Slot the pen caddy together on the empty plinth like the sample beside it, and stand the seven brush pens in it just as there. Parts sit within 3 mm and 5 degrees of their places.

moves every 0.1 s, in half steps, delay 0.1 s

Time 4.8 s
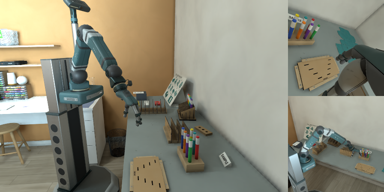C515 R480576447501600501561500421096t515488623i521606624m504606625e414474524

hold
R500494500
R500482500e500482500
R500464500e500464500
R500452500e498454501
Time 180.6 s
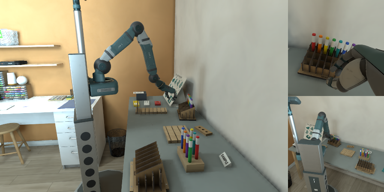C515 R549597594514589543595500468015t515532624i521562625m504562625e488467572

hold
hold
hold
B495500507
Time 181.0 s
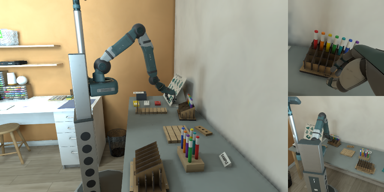C515 R549597595514589543595500469015t515532624i521562625m504562625e488468572

B486500521
R496498501 B475499537
B466498551
R496498501 B459498561
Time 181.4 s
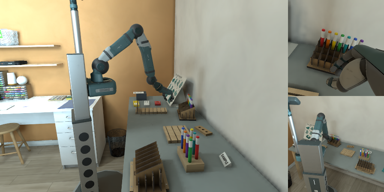C515 R538598603510589544597500476015t515532624i521562625m504562625e477468577

R498498501500500500500 B454497566
B452497570
B453497568
B457497562
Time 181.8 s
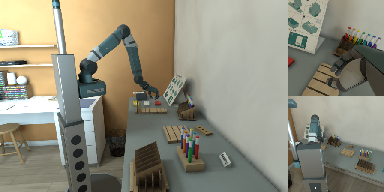C515 R506597619501589545600500497015t515532624i521562625m504562625e452468581

B463498554
R502502499 B472499541
B482499526
R504502501500500500500 B492499512
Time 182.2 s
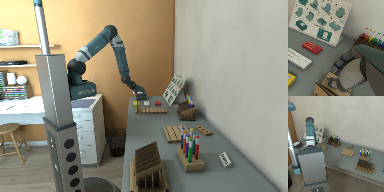C515 R482597627495589545599500512015t515532624i521562625m504562625e436468581

R504502501
hold
hold
hold
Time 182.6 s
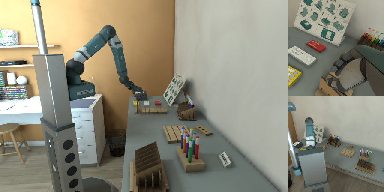C515 R481598627494589545599500513015t515532624i521562625m504562625e436468581

hold
hold
R499526503
R497548503
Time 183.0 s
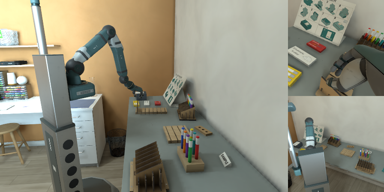C515 R481598627494589545599500513015t515532624i521562625m504562625e437470582

R499554503
R501544502t500504500i500496500m500495500
R500526500
R499510498i500496500m500495500
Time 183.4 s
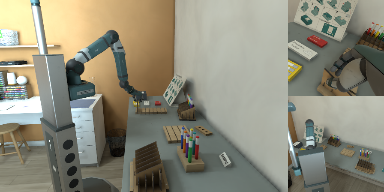C515 R480609628494589545599500513011t516534624i521560625m504560625e441477586

R499504498t500503500i500496500m500495500
Rt499503500i500496500m500495500
Rt499503500i500496500m500495500
Rt500504500i500495500m500496500
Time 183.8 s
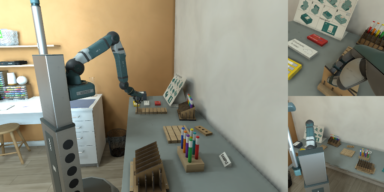C515 R480609628494589545599500513002t515537624i521556625m504554625e441478586

Rt500501500i500499500m500499500
Rt501505498i500498499m501499499
R500494500t501509496i500496497m501498498
R499464498t501514495i499492496m501496497
